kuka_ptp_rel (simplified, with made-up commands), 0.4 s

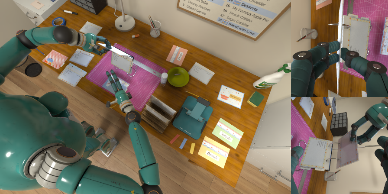R joints 23 80 -33 131 -24 10 100, 394 -127 284, 44 88 -15, 17 8 98, 120, tips 0 -69 145, 12 68 146, -12 68 146. L joints 74 38 -45 109 51 -87 70, 536 17 306, 58 -29 -76, -80 -3 -60, 0, tips 0 7 145, 12 -6 146, -12 -6 146. Torso joints 484. Base. Camera 218 -458 948, 28 20 -94, 55 -83 -1

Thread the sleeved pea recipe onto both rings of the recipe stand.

R: PTP_REL {A1 -0.10, A2 0.02, A3 0.09, A4 0.06, A5 0.01, A6 -0.01, A7 -0.03}
R: GRIP(120.4)
L: PTP_REL {A1 -7.16, A2 1.40, A3 -6.20, A4 12.18, A5 -20.28, A6 3.10, A7 6.50}
L: SET_thumb({thumb_x 0.0, thumb_y 15.9, thumb_z 6.7})
L: SET_index({index_x 0.0, index_y -12.2, index_z 4.8})
L: SET_middle({middle_x 0.0, middle_y -14.5, middle_z 5.2})
